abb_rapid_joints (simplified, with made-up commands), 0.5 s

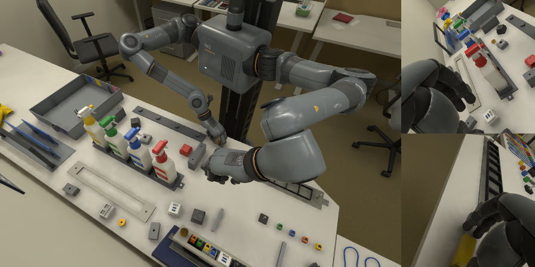R joints 89 35 -108 129 39 -31 47, 294 136 20, 1 -1 -100, -1 100 -1, 60, tips 17 9 124, 27 85 125, 6 85 125, -13 40 66. L joints 93 93 -74 85 138 -83 -56, 552 358 328, 2 -1 -100, -29 96 -2, 36, tips 17 -20 124, 26 -73 125, 6 -73 125, -13 -40 66. Torso joints 577. Base. Camera 755 463 794, -45 -41 -79, -67 74 0
T_ROB_R: MoveAbsJ [88.6,34.8,-107.8,129.5,39.1,-31.4,47.2], v10, fine, tool0;
T_ROB_R: g_MoveTo 59.8;
T_ROB_R: Set_thumb [16.9,8.8,123.7];
T_ROB_R: Set_index [27.0,85.1,124.8];
T_ROB_R: Set_middle [5.6,85.0,124.7];
T_ROB_R: Set_ring [-13.1,40.3,66.3];
T_ROB_L: MoveAbsJ [93.4,92.7,-74.5,85.4,138.3,-83.3,-56.0], v10, fine, tool0;
T_ROB_L: g_MoveTo 36.3;
T_ROB_L: Set_thumb [16.8,-20.2,123.6];
T_ROB_L: Set_index [25.9,-73.2,124.7];
T_ROB_L: Set_middle [5.6,-72.9,124.7];
T_ROB_L: Set_ring [-13.1,-40.0,66.3];
Set_torso [576.6];
Set_base [0.0,0.0,0.0];

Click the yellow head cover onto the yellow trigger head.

T_ROB_R: MoveAbsJ [87.9,34.5,-108.0,128.9,38.5,-31.4,47.1], v10, fine, tool0;
T_ROB_R: g_MoveTo 42.7;
T_ROB_R: Set_thumb [16.9,15.3,123.8];
T_ROB_R: Set_index [26.5,74.7,124.8];
T_ROB_R: Set_middle [5.6,76.3,124.8];
T_ROB_R: Set_ring [-13.2,40.3,66.4];
T_ROB_L: g_MoveTo 36.2;
T_ROB_L: Set_thumb [17.1,-19.8,124.1];
T_ROB_L: Set_index [25.9,-73.7,124.4];
T_ROB_L: Set_middle [5.6,-73.6,124.8];
T_ROB_L: Set_ring [-13.4,-40.8,65.5];
